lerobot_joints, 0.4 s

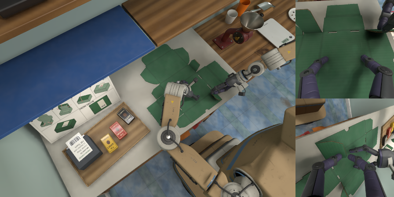R joints 118 33 -113 121 -36 1 111, 395 -56 911, 21 57 -79, 28 74 61, 14, tips 0 -15 146, 0 16 146. L joints 90 16 -83 69 -62 18 147, 485 12 867, 1 -63 -78, -100 -1 0, 85, tips 0 50 145, 0 -51 146. Torso joints 396. Base. Camera 249 485 1874, 31 -22 -93, -57 -82 0
{"right_j1.pos": 118.1, "right_j2.pos": 32.8, "right_j3.pos": -113.0, "right_j4.pos": 120.9, "right_j5.pos": -35.7, "right_j6.pos": 0.6, "right_j7.pos": 111.0, "right_grip.pos": 11, "right_thumb_x.pos": 0.0, "right_thumb_y.pos": -15.3, "right_thumb_z.pos": 146.1, "right_index_x.pos": 0.0, "right_index_y.pos": 15.6, "right_index_z.pos": 146.5, "left_j1.pos": 90.2, "left_j2.pos": 15.9, "left_j3.pos": -83.1, "left_j4.pos": 68.9, "left_j5.pos": -62.4, "left_j6.pos": 17.5, "left_j7.pos": 147.3, "left_grip.pos": 67, "left_thumb_x.pos": 0.0, "left_thumb_y.pos": 50.3, "left_thumb_z.pos": 145.4, "left_index_x.pos": 0.0, "left_index_y.pos": -51.0, "left_index_z.pos": 145.7, "t1.pos": 396.5, "forward.pos": 0.0, "left.pos": 0.0, "turn_left.pos": 0.0}

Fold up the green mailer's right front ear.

{"right_j1.pos": 116.1, "right_j2.pos": 30.1, "right_j3.pos": -112.3, "right_j4.pos": 120.1, "right_j5.pos": -35.5, "right_j6.pos": -1.9, "right_j7.pos": 112.0, "right_grip.pos": 13, "right_thumb_x.pos": 0.0, "right_thumb_y.pos": -17.4, "right_thumb_z.pos": 146.8, "right_index_x.pos": 0.0, "right_index_y.pos": 15.9, "right_index_z.pos": 146.6, "left_j1.pos": 89.5, "left_j2.pos": 15.7, "left_j3.pos": -83.6, "left_j4.pos": 68.8, "left_j5.pos": -62.1, "left_j6.pos": 16.9, "left_j7.pos": 147.2, "left_grip.pos": 51, "left_thumb_x.pos": 0.0, "left_thumb_y.pos": 38.3, "left_thumb_z.pos": 145.4, "left_index_x.pos": 0.0, "left_index_y.pos": -36.0, "left_index_z.pos": 146.7, "t1.pos": 396.0, "forward.pos": 0.0, "left.pos": -0.1, "turn_left.pos": 0.0}
